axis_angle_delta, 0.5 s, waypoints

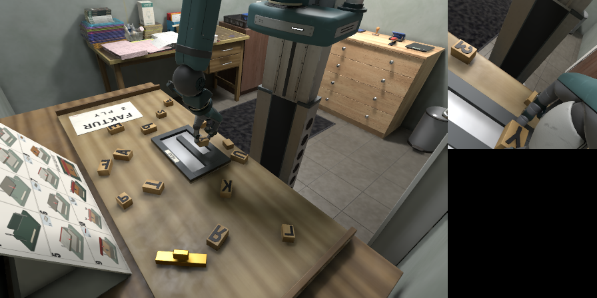R 450 8 74, 18 -18 -97, -96 18 -22, 18, tips 14 24 125, 16 68 125, 6 45 64. Camera 894 470 534, -60 -51 -62, -67 74 4

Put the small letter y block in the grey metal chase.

position: -0.2 -0.3 -0.1; rotation: 0.40 0.51 0.76 2.3; gripper: 0.2; thumb: 0.1 0.8 -0.1; index: 0.1 -0.8 -0.2; middle: 0.0 -0.1 0.1
